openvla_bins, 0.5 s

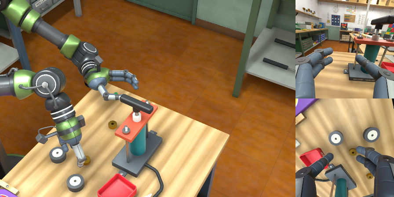R -207 157 1108, 1 70 71, -56 -59 58, 51, tips 0 -34 145, 12 34 146, -12 33 147. L -61 -25 1241, 86 36 -36, -51 62 -60, 50, tips 0 33 144, 12 -34 146, -12 -34 146. Base. Camera 1003, 0 -70 -71

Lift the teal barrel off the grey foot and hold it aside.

125 132 120 128 131 130 105 128 128 128 128 128 128 128 128 128 122 188 81 128 127 127 120 128 126 128 128 129 128 128 129 128 128 128 128
